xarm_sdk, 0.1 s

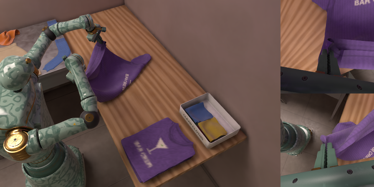R 365 154 1054, -12 40 -91, 71 68 20, 3. L 548 464 1053, 30 24 -92, -61 -70 -38, 4. Base. Camera 512 -822 1984, 14 63 -77, 97 -26 -3
right.set_servo_cartesian([364.8, 153.7, 1054.2, 167.3, -21.6, 138.4])
right.set_gripper_position(25)
left.set_servo_cartesian([548.4, 464.1, 1053.0, -157.8, -3.8, -42.8])
left.set_gripper_position(27)
base.move(0.0, 0.0, 0.0)

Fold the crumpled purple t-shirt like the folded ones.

right.set_servo_cartesian([368.7, 146.4, 1059.0, 167.0, -20.1, 139.3])
right.set_gripper_position(8)
left.set_servo_cartesian([548.6, 458.5, 1058.1, -157.8, -4.9, -42.2])
left.set_gripper_position(6)
base.move(-0.2, -0.1, 0.0)
